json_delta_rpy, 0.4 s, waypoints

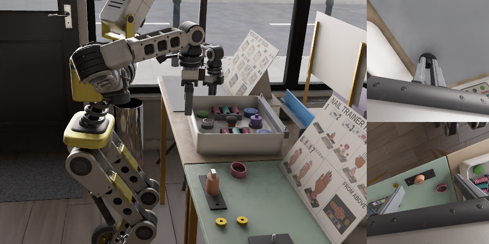R 295 -359 265, 0 0 -100, 0 100 0, 110. L 420 256 44, 0 0 -100, 51 86 0, 12. Base. Camera 260 -1531 740, 2 91 -42, 100 0 4

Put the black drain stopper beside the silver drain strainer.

{"right": {"position": {"x": 0.2, "y": 0.3, "z": 0.0}}, "left": {"position": {"x": -0.1, "y": -30.0, "z": 70.0}, "rotation": {"roll": -0.1, "pitch": 0.3, "yaw": 0.1}, "grip": 0.00}}
